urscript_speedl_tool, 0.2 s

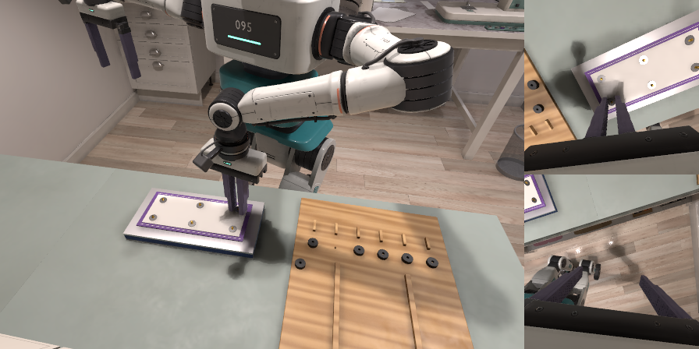R -402 357 843, 0 100 0, -82 0 57, 128. L -58 540 483, 0 100 0, -90 0 43, 16. Base. Camera 587, 0 67 74, 100 0 0

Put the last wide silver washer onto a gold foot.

speedl(in_tool([0.000, 0.000, 0.000, 0.00, 0.00, 0.00]), a=5) # right
rq_move(0) # right
speedl(in_tool([-0.001, 0.000, 0.019, 0.00, 0.00, 0.00]), a=5) # left
rq_move(232) # left
set_base([0.000, 0.000, 0.00])
